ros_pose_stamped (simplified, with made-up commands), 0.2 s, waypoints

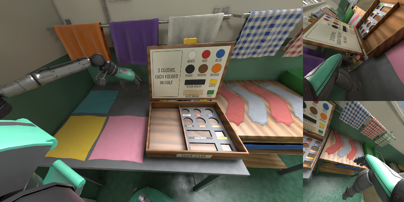R 404 -377 340, 0 0 -100, 100 0 0, 96, tips 15 -12 123, 21 106 124, 4 106 125, -13 107 122, -28 104 102. L 519 368 157, 27 11 -96, -54 84 -6, 53, tips 15 -12 125, 21 -82 126, 4 -79 126, -12 -79 122, -28 -81 109. Base. Head 26 35. Camera 139 38 490, 65 36 -68, 43 -90 -6
right_pose: {position: {x: 0.4041, y: -0.3773, z: 0.3398}, orientation: {x: 0.707, y: 0.707, z: 0.000, w: 0.000}}
right_gripper: {position: 0.0960}
right_thumb: {thumb_x: 0.0149, thumb_y: -0.0120, thumb_z: 0.1231}
right_index: {index_x: 0.0211, index_y: 0.1056, index_z: 0.1242}
right_middle: {middle_x: 0.0039, middle_y: 0.1063, middle_z: 0.1253}
right_ring: {ring_x: -0.0126, ring_y: 0.1067, ring_z: 0.1216}
right_little: {little_x: -0.0282, little_y: 0.1043, little_z: 0.1022}
left_pose: {position: {x: 0.5187, y: 0.3679, z: 0.1567}, orientation: {x: -0.281, y: 0.948, z: 0.013, w: 0.148}}
left_gripper: {position: 0.0532}
left_thumb: {thumb_x: 0.0151, thumb_y: -0.0120, thumb_z: 0.1245}
left_index: {index_x: 0.0208, index_y: -0.0816, index_z: 0.1258}
left_middle: {middle_x: 0.0043, middle_y: -0.0787, middle_z: 0.1255}
left_ring: {ring_x: -0.0121, ring_y: -0.0791, ring_z: 0.1215}
left_little: {little_x: -0.0276, little_y: -0.0810, little_z: 0.1092}
base: {forward: 0.0000, left: 0.0000, turn_left: 0.000}
head: {pan: 0.451, tilt: 0.619}

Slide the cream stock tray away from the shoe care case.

right_pose: {position: {x: 0.4041, y: -0.3773, z: 0.3397}, orientation: {x: 0.707, y: 0.707, z: 0.000, w: 0.000}}
left_pose: {position: {x: 0.5522, y: 0.3712, z: 0.1317}, orientation: {x: -0.256, y: 0.953, z: 0.018, w: 0.160}}
left_gripper: {position: 0.0462}
left_thumb: {thumb_x: 0.0151, thumb_y: -0.0160, thumb_z: 0.1245}
left_index: {index_x: 0.0208, index_y: -0.0773, index_z: 0.1258}
left_middle: {middle_x: 0.0043, middle_y: -0.0746, middle_z: 0.1255}
left_ring: {ring_x: -0.0121, ring_y: -0.0759, ring_z: 0.1215}
left_little: {little_x: -0.0277, little_y: -0.0778, little_z: 0.1093}
base: {forward: -0.0001, left: -0.0001, turn_left: 0.000}
